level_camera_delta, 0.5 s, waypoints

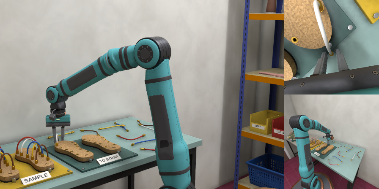R -391 601 1739, 0 100 -5, -99 0 -15, 24. Camera 627, 0 21 98, 100 -1 0

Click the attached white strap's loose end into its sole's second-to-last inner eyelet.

R500496500500503500476
